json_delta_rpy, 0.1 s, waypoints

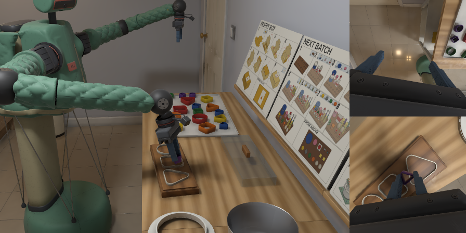R 778 -610 103, 27 -5 -96, -19 -98 -1, 27. L 630 608 315, 0 0 -100, 0 -100 0, 110. Base. Camera 930 -1704 704, -13 92 -38, 99 14 0

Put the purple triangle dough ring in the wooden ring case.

{"right": {"position": {"x": -5.2, "y": -37.8, "z": -12.9}, "rotation": {"roll": -0.5, "pitch": -0.1, "yaw": -0.4}, "grip": 0.17}, "left": {"position": {"x": -0.3, "y": -0.9, "z": 0.4}}}
